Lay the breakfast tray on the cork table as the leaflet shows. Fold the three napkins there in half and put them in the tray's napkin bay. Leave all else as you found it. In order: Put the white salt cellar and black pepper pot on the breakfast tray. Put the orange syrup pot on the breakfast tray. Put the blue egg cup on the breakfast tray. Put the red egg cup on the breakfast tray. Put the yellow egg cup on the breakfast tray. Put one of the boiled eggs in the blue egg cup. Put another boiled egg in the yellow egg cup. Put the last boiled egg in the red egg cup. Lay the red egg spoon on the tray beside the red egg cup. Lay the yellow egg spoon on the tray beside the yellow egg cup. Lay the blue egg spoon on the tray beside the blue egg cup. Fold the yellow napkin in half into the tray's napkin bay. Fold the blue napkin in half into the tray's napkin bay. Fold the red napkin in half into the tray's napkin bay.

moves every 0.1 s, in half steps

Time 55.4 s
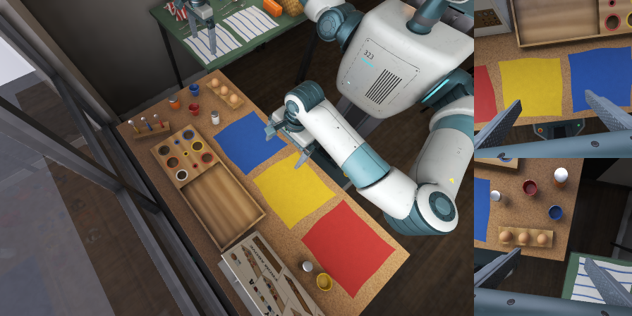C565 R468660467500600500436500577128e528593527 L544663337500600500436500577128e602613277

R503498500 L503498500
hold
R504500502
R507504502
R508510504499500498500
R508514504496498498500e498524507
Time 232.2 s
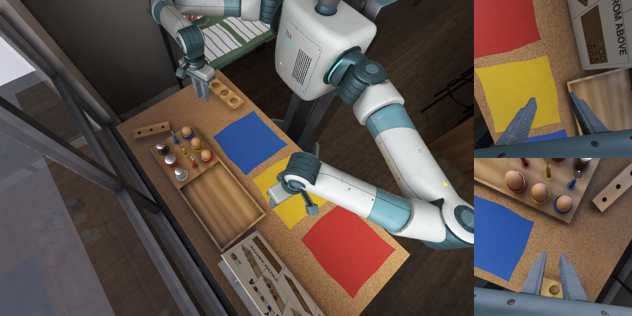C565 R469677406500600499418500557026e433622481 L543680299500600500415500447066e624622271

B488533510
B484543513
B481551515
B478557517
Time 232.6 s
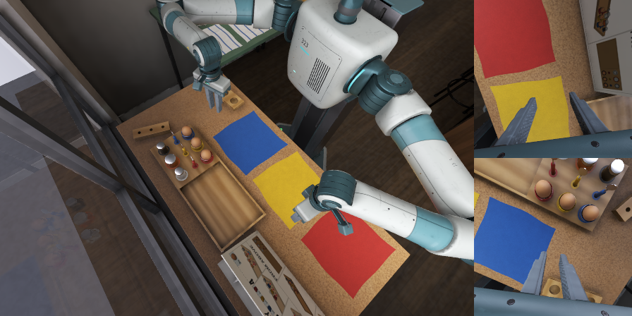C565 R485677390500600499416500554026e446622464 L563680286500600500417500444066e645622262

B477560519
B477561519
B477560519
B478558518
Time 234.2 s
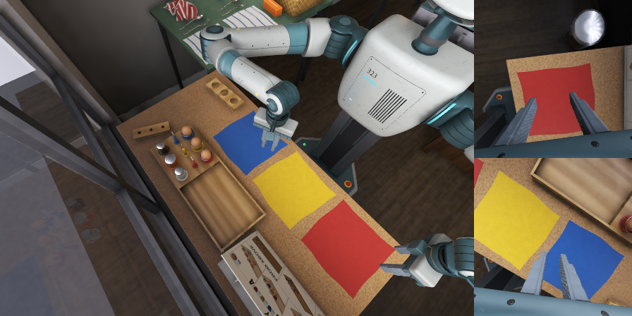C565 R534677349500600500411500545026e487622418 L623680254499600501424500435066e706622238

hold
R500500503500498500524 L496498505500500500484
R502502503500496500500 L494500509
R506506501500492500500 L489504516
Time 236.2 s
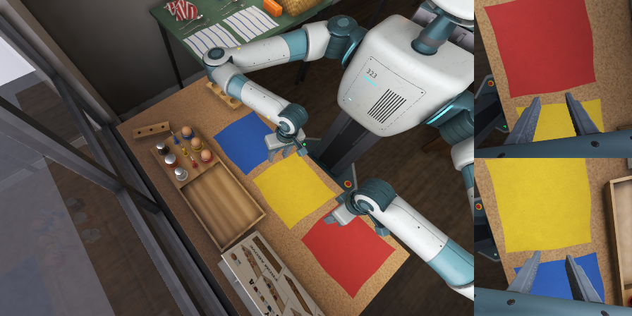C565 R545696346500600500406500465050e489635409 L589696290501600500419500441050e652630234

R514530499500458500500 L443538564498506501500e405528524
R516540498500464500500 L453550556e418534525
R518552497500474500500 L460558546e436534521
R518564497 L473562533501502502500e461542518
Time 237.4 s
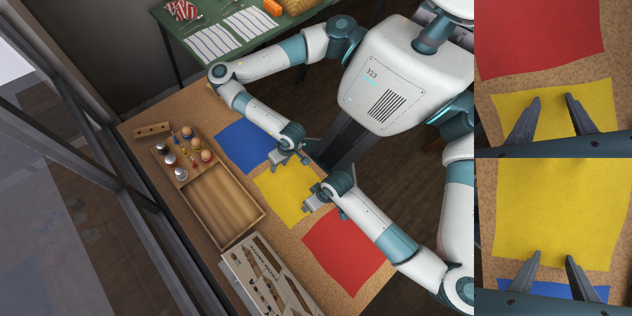C565 R549716345500600500417500444050e492649406 L578716302500600500417500444050e634643240

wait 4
R503498500 L503498500
hold
L503498500
hold
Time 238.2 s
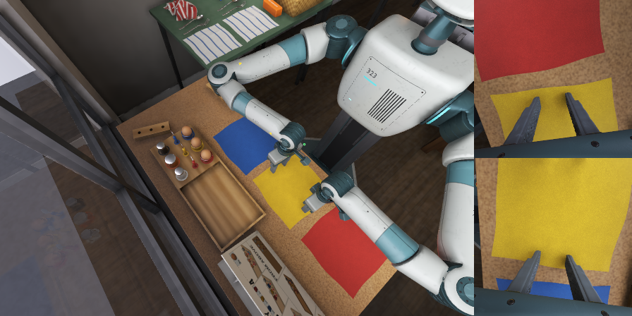C565 R549716344500600500417500444050e492649406 L578716302500600500417500444050e635643240

hold
R502504499 L503504500
R502510499 L503508500
R503512500 L503512500
R501512502 L501512502
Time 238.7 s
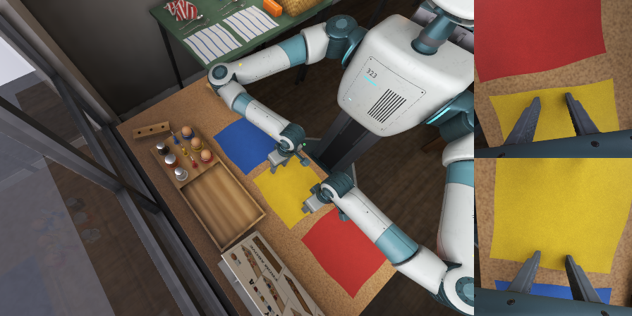C565 R549718344500600500417500444050e492650406 L578718302500600500417500444050e635644240

R501510502 L501510502
R501508502 L501508502
R501506502 L501506502
hold
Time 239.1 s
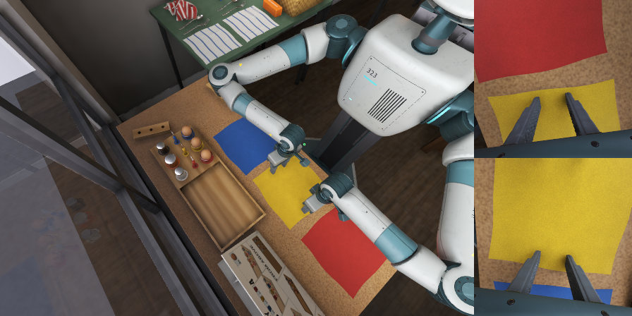C565 R549719344500600500417500444050e492650406 L578718302500600500417500444050e635645240

L501508502
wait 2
R501506502500500500497 L501506502500500500497
R501504502
R501504502500500500497 L501504502500500500497
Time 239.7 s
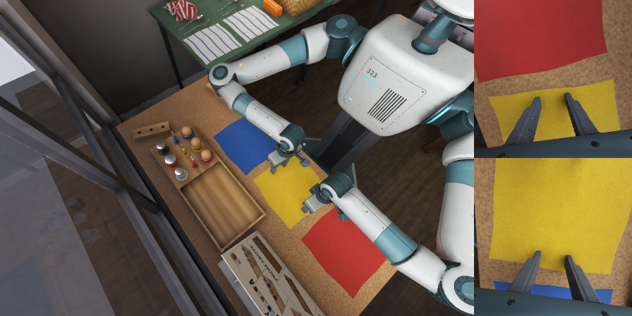C565 R549719344500600500417500444048e492650406 L578718302500600500417500444049e635645240

hold
R501504502498500501497 L501504502500500500497
hold
R501504502500500500497 L501504502500500500497
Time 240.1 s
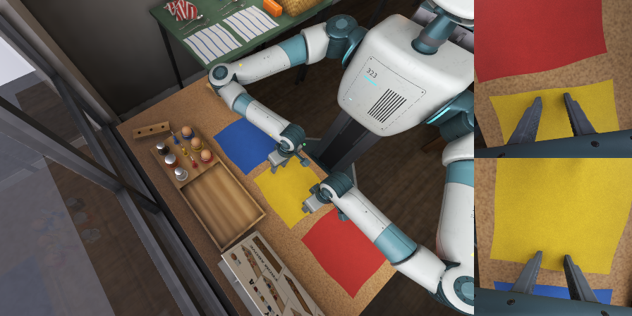C565 R549719344500600500417500444043e492650406 L578718302500600500417500444044e635645240

hold
R498504501500500500497 L501504502500500500497
hold
R501504502498500501497 L501504502500500500497
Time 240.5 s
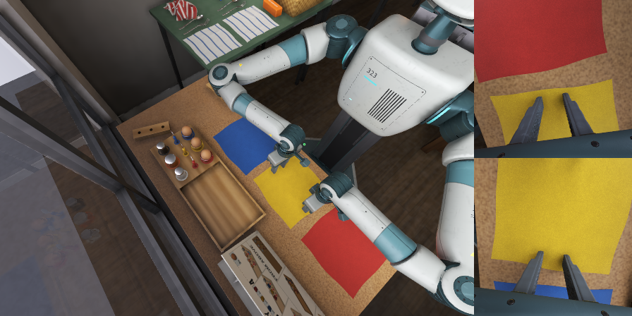C565 R549719344500600500417500444039e492650406 L578718302500600500417500444040e635645240

hold
R501504502500500500497 L501504502501500502497
hold
R498504501500500500497 L501504502500500500497
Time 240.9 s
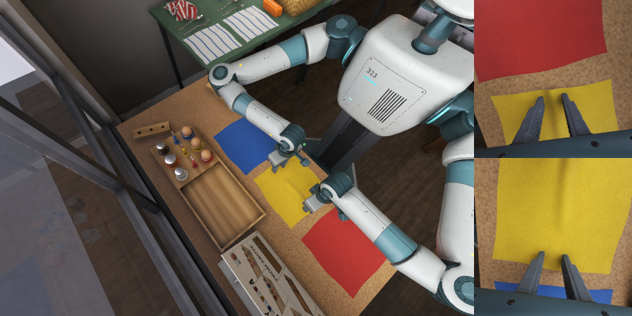C565 R549719344500600500417500444034e492650406 L578718302500600500417500444035e635645240

L501504502500500500500
R501504502498500501497 L500504500500500500497
hold
R501504502500500500497 L501504502500500500497
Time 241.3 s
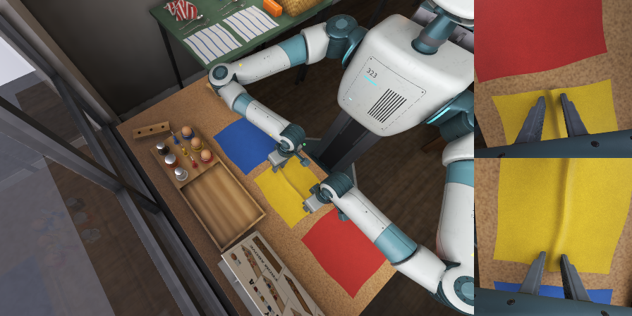C565 R549719344500600500417500444030e492650406 L578718302500600500417500444031e635645240

hold
R498504501500500500497 L501504502500500500497
hold
R500504500498500501497 L501504502500500500497
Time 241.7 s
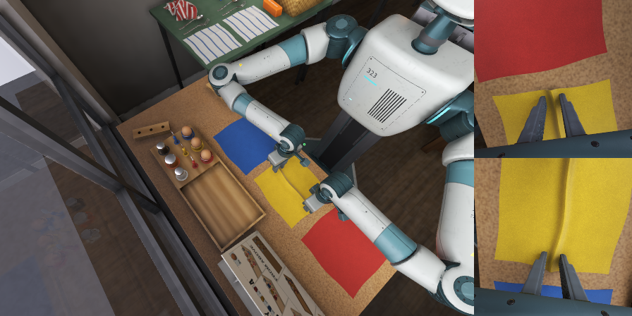C565 R549719344500600500417500444025e492650406 L578718302500600500417500444027e635645240

hold
R501504502500500500497 L503504500500500500497
R500504500500500500494 L501504502500500500494
R498504501
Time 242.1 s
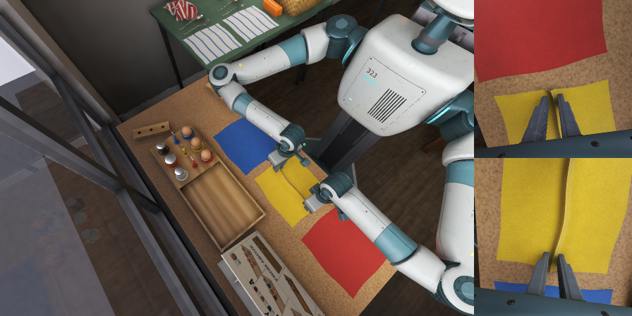C565 R549719344500600500417500444018e492650406 L578718302500600500417500444019e635645240

R498504501500500500494 L500504500500500500494
hold
R501504502500500500496 L503504500500500500495
hold
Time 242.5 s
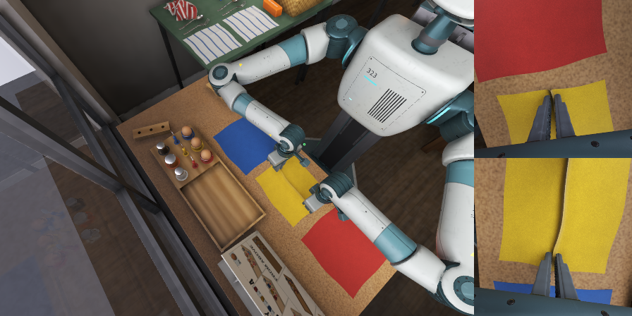C565 R549719344500600500417500444008e492650406 L578718302500600500417500444008e635645240

R501504502500500500497 L503504500500500500497
hold
R501504502500500500497 L503504500500500500497
hold
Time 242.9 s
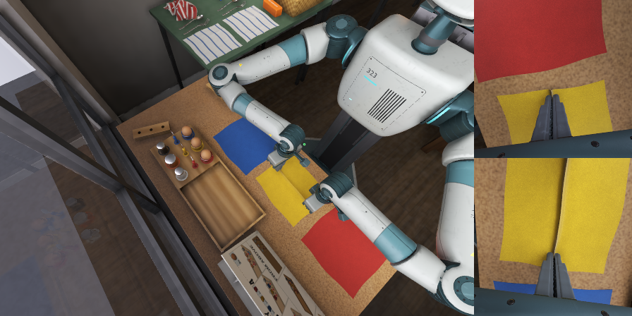C565 R549719344500600500417500444002e492650406 L578718302500600500417500444002e635645240

hold
R501504502500500500504 L503504500500500500504
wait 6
R501500502 L503500500
R501496502 L503496500
R501488502 L503488500
R501478502 L501480502
R502468503 L501468502
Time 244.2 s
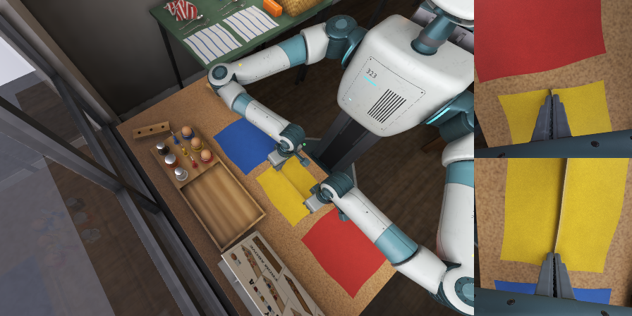C565 R549717344500600500417500444002e492649406 L578717302500600500417500444002e635644240

R502460503 L502460503
R502452503 L501452502
R501446502 L501446502
R501444502e492460496 L501444502
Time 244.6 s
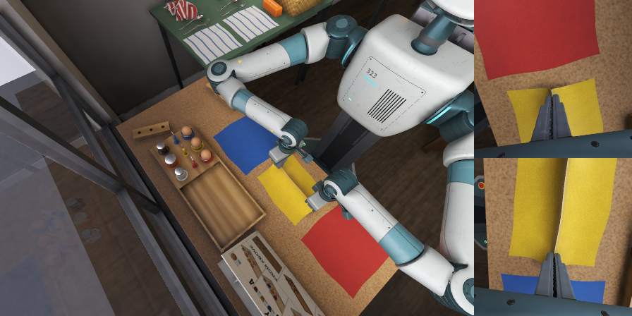C565 R549710344500600500417500444002e491645405 L578710302500600500417500444002e635640239

R501444502e494460495 L501442502
R502442503e495458494 L501442502
R502442503500502500500 L501444502
R501442502 L501444502e496462498
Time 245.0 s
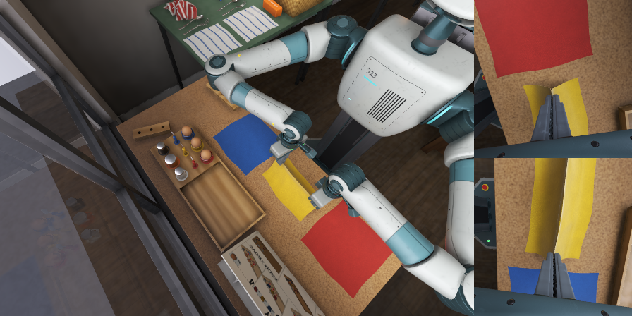C565 R549700344500600500417500444002e490638404 L578700302500600500417500444002e634634239

R501444502 L501444502e499460496
R501442502 L501442502
R502444503 L503444500
R501446502 L501446502502500499500
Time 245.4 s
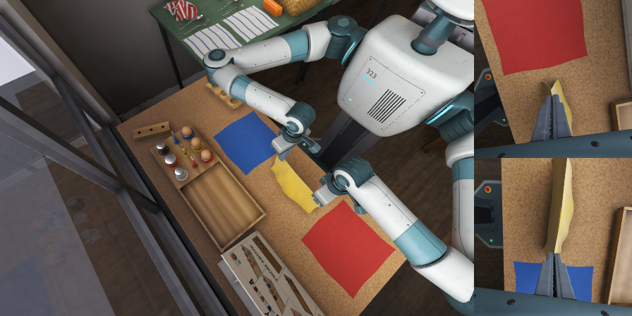C565 R549691344500600500417500444002e490632404 L578691302500600500417500444002e633627238

R501450502 L501450502
R501458502 L501458502
R502466503 L503466500
R501476502 L503476500
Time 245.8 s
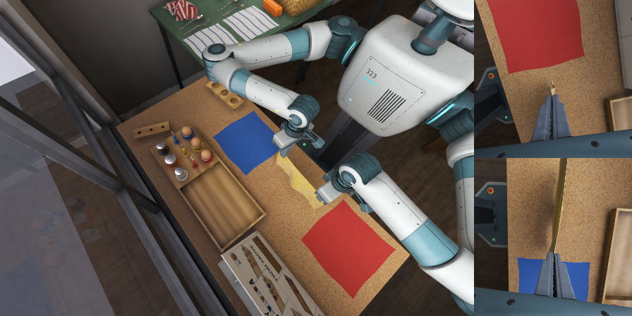C565 R549684344500600500417500444002e490627403 L578684302500600501417500444002e634623238

R501482502 L501484502
R501490502 L501490502
hold
hold
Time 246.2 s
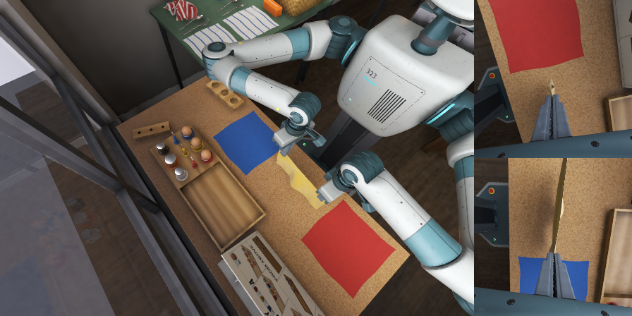C565 R549682344500600500417500444002e490625403 L578682302500600501417501444002e633622238

hold
hold
hold
hold
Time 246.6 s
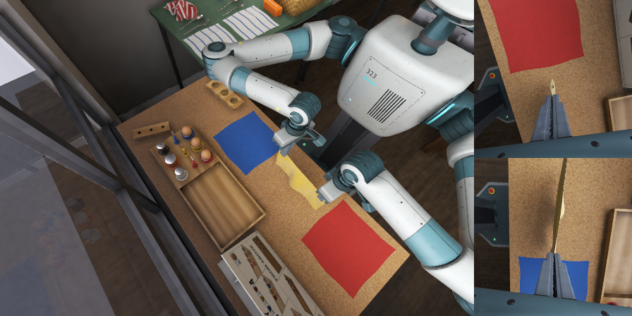C565 R549682344500600500417500444002e490625403 L578682302500600501417501444002e633622238

hold
hold
R498498501498500501500 L498498501
R494498502 L494498502498500501500
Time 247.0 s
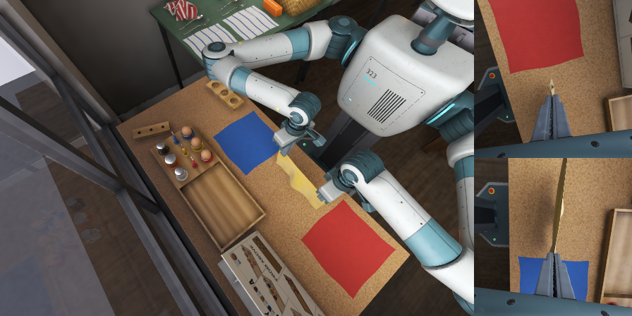C565 R549682344500600500417500444002e490625403 L578682302500600501417501444002e633622238

R488498504 L490498503
R481498505500498503500 L482498503
R474496505498498504500 L474496505497498502500
R464496505 L466496506
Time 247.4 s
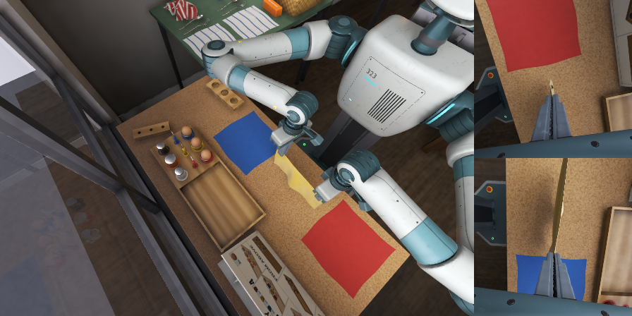C565 R547682345499600499417499444002e489625406 L576682302500600500417500444002e631621239

R456496506496498505500 L459496509496498505500
R448496507496498505500 L450496510496498505500
R439494509495498506500 L443494511495498506500
R432494509495498506500 L434494513493498508500
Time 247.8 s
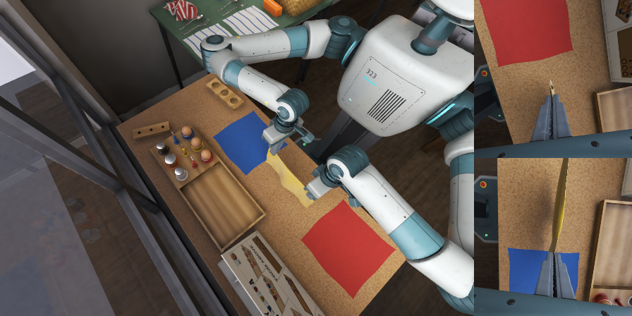C565 R538681346497600497418496443002e488625412 L567681304497600498418497443002e625621242

R424492510494498509500 L427494513494496509500
R419494509494496509500 L421494512494496509500e448492527
R414492506494496509500 L419494509494496509500e449490529
R412494504494496509500 L416494506494498509500
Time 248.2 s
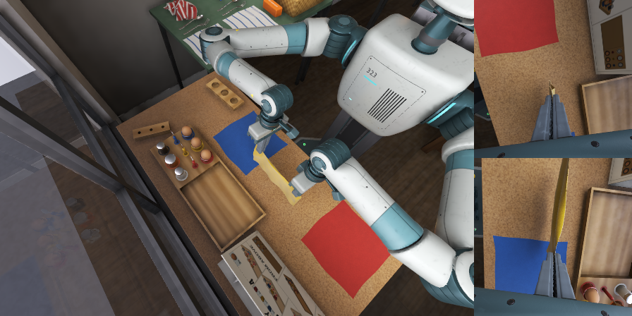C565 R525680347492600494420490441002e486624422 L554680306493600495420492441002e616619247

R412496500494496509500 L416496502493498510500
R412494494494496509500 L415494497493496510500
R415494487493496510500 L416494492493496510500
R415494484493498510500 L418494485493496510500
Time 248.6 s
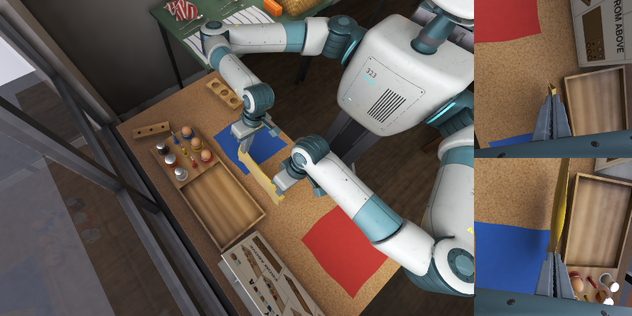C565 R511680346489599491421486440002e486625430 L541680306489599491421486440002e608618252

R415494477491498512500 L417496478491498512500
R415496472490498513500 L419496474490500513500
R419496466490498513500e499498506 L419498466488500514500
R421498460490500513500 L422498461489500516500
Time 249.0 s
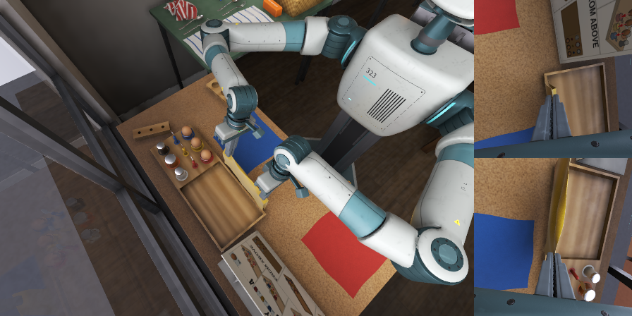C565 R495680342482597486423477440002e486625433 L525680301483598486423478440002e602618256

R423496455491500514500 L426498456491498514500
R427498450491500514500 L429498453491498514500
R427498447490498513500 L431498449490500513500
R429500446490500513500 L432500447490500513500
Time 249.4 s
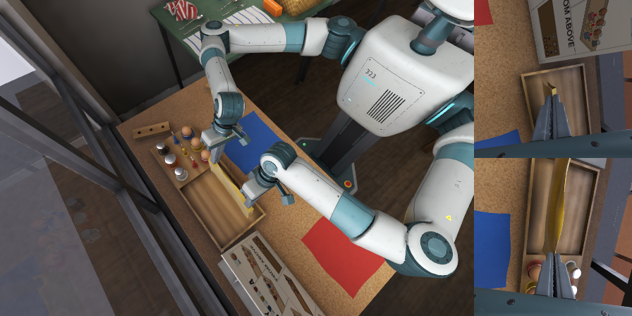C565 R482680334476595481425469441002e486626430 L513680294476595481425469441002e599619259

R429498446490500513500 L433500448490500513500
R432498447490500513500 L433500448490498513500
R434500447488498514500 L436500449491498514500
R440502451488498514500 L441502452491500514500
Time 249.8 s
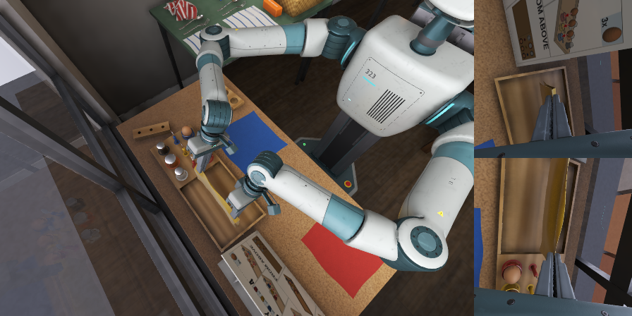C565 R470680325470592476428461443002e486627426 L501680285470592475428461443002e596619261

R448506454490498513500 L448508459491500512500
R455512461493500510500 L458516464492500509500
R464518470 L467522470495500506500
R472522476496500505500e503512480 L473524475496500505500
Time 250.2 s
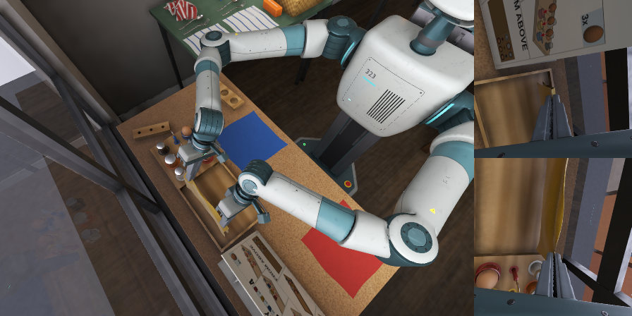C565 R461682318465589472430455444002e486630422 L493683279465589472430455444002e594622263

R481522482e502510483 L481520482498500504500
R486518485498500504500 L487516487498500504500
R493512490497500502500 L492512493
R495506494 L496508495
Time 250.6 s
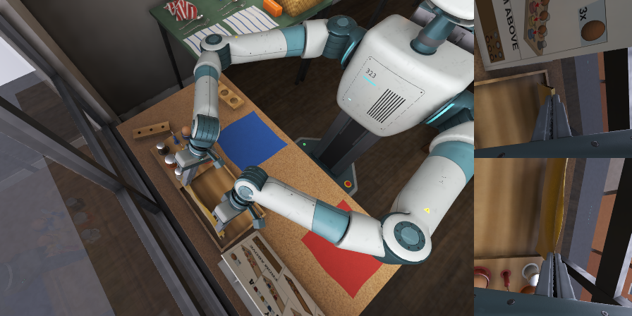C565 R458686316463588471431453445002e487631420 L490686276464589471431453445002e593624264

R500502497498500501500
R502500499 L502500499498500501500
hold
hold
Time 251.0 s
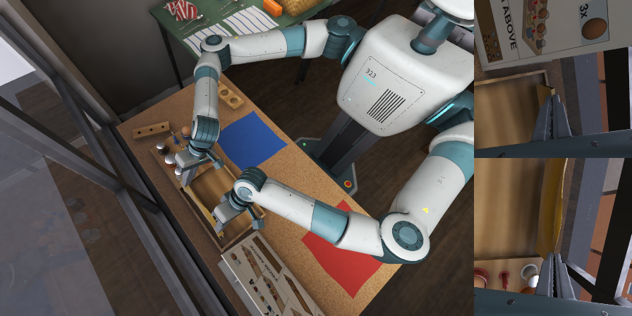C565 R457687315463588470432452445002e487631420 L489687276463588470431453445002e593624264

hold
hold
hold
R504496499 L506498498
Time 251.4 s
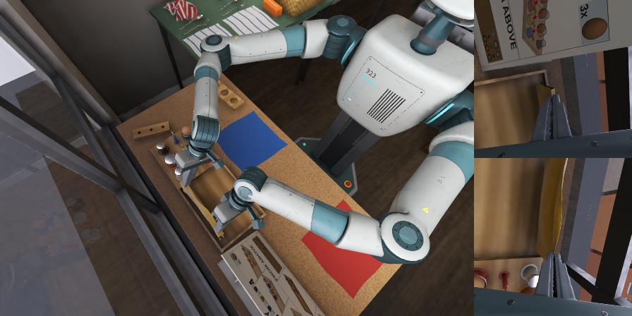C565 R457687315463588470432452445002e487631420 L489687276463588470431453445002e593624264

hold
hold
hold
hold
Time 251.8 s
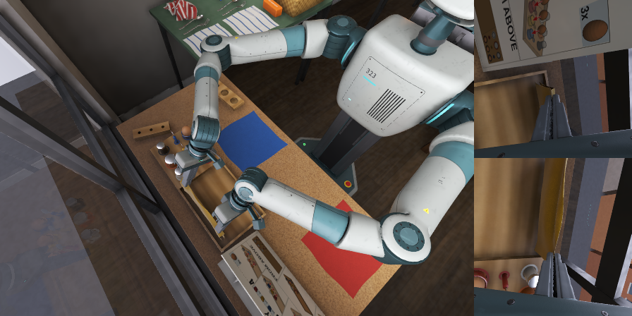C565 R457686315463588470432452445002e487631420 L489687276463588470431453445002e593624264

hold
R503498500 L503498500
R504500502 L504500502
R505504504 L505504504
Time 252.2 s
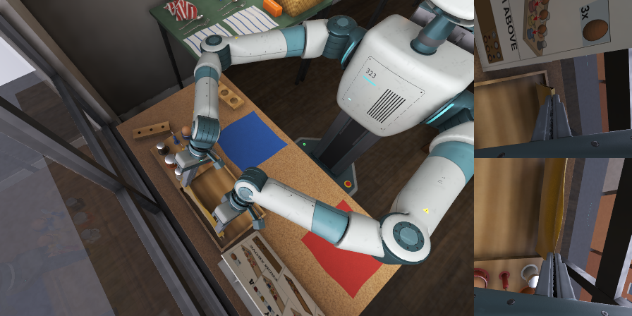C565 R458687315463588470432452445002e487631420 L489687276463588470431453445002e593624264

R506508505 L509508506
R510512507 L510510507501500502500
R513516510502500499500 L514514509
R518518514 L518516514
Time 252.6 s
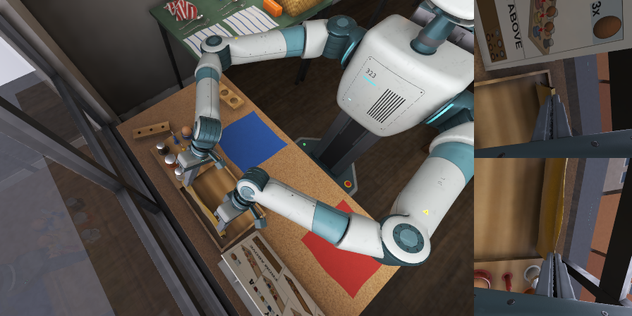C565 R459689317463588470431453445002e487633421 L491690277463588470431453445002e594625263

R521520517 L523518517
R525520519 L526518521
R529520521 L529520521502500499500
R530522523 L530522523
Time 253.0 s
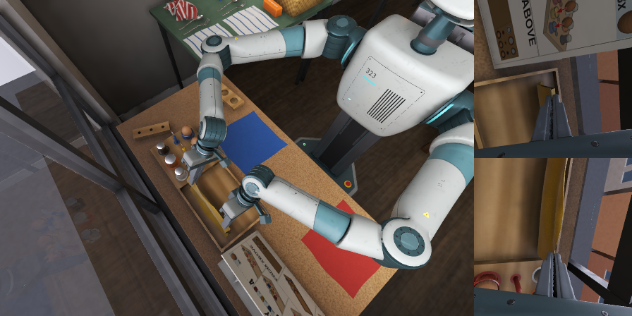C565 R463693320463588470431453445002e487635424 L495693280463588471431453445002e596627262

R530522523 L530524523
R530524523 L530524523
R531524521 L529524521
R530526523 L529524521
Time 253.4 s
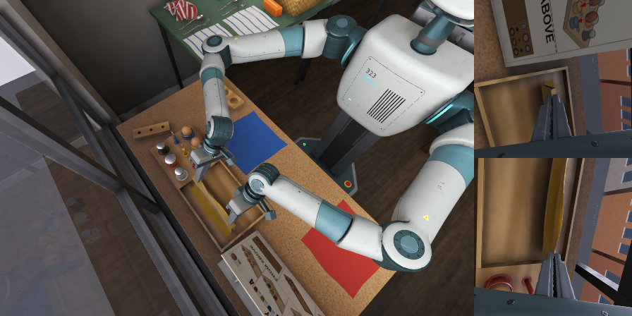C565 R467697323463588470431453445002e487637428 L499697284463588471431453445002e597630261

R529526521 L529526521
R527528519 L527528519
R527528519 L527530519
R527530519 L526530518
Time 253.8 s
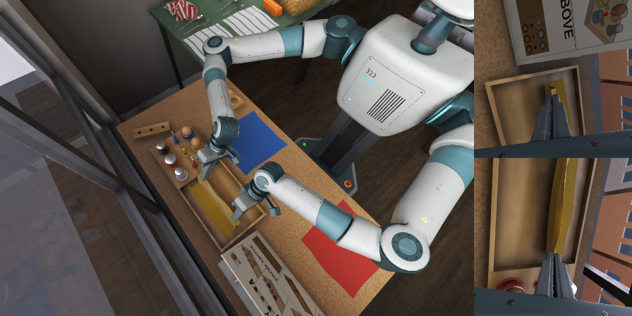C565 R471702327463588471431453445002e487640431 L503702287463588471431453445002e598633260

R526530518 L526530518
R525530519 L526530518
R523530517e502510509 L526530518
R523530517e502510509 L523530517
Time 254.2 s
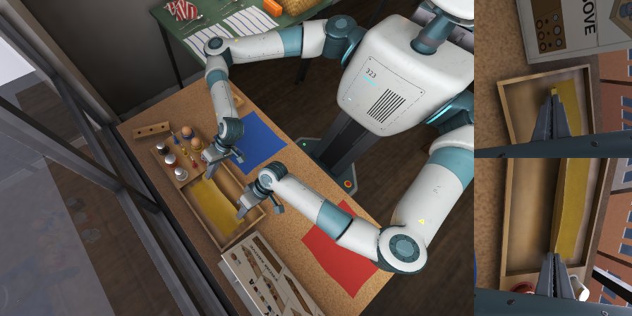C565 R475708330463588470431453445002e488643433 L507708290463588471431453445002e599636259

R521528514 L519528515
R520526513 L517524512
R516522511 L516522511
R512518509 L513518507
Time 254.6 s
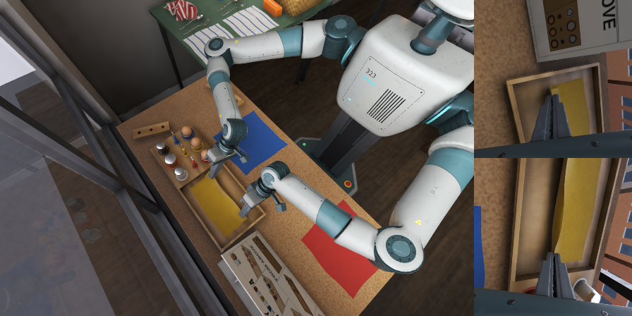C565 R478712332464588471431453445002e488644435 L510712292463588471431453445002e600639259

R510514507 L510514507
R508508504 L508508504
R507504502 L507506502
hold
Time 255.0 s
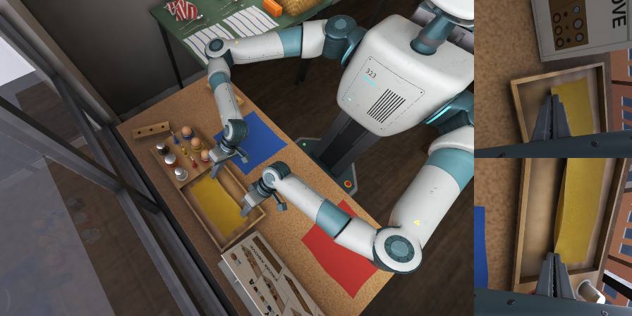C565 R479714333464588471431453445002e488646436 L511714293463588471431453445002e600640259

hold
L503498500
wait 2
R503498500500500500524 L503496500498500501524
R503496500
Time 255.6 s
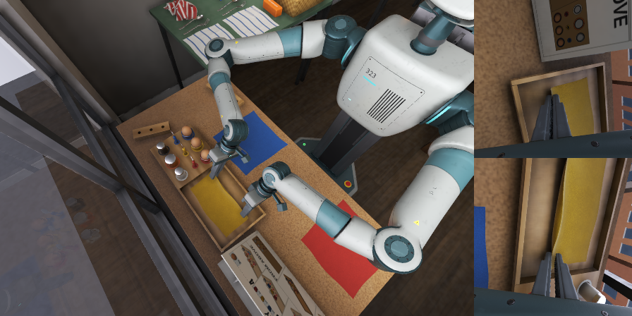C565 R479714333464588471431453445008e488646436 L511714293463588471431453445002e600641259

R503494500 L503494500
R504494502 L505496504
R504492502 L505494504
R504492502
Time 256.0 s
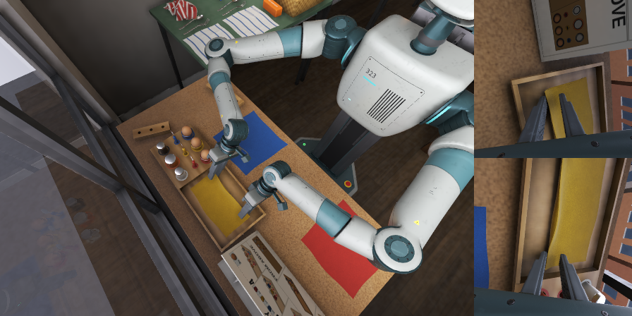C565 R479714333464588471431453445026e488646436 L511714293463588471431453445026e600640259

L503494500
R503494500 L503494500
hold
hold
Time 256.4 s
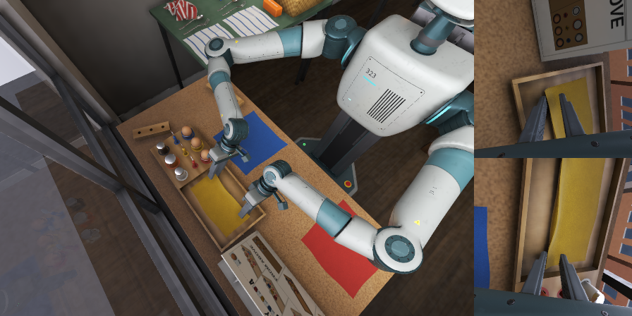C565 R479713333464588470431453445026e488645436 L511713294463588471431453445026e600640259

hold
R504494502500502500524 L506496501500500500524
R508492504 L507492502
R512484509 L513486507
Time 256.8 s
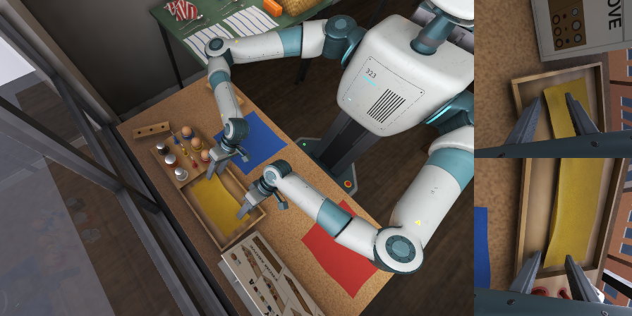C565 R479713333464588471431453445050e488645436 L511712294463588471431453445050e600639259

R517478512 L518478511
R523466517 L523466517
R530460523 L528458524502500499500e502470493
R534452532505500496500 L534452532505500494500e498466497
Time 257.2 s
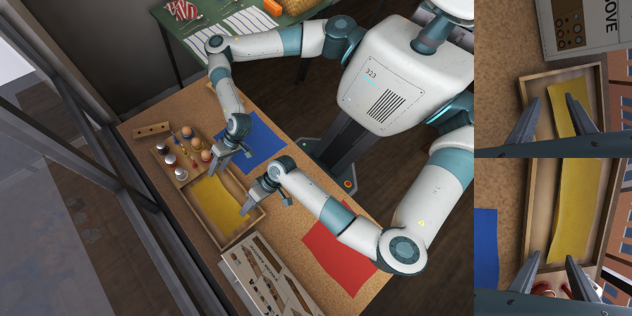C565 R483708336464588471431453445050e488643438 L514708296463588471431453445050e601637258

R537448542510500490500 L538446539509500488500
R541442554513500485500 L540444552513500485500
R544442564515500481500 L543444563515500481500
R543450576515500481500 L541452577515500481500
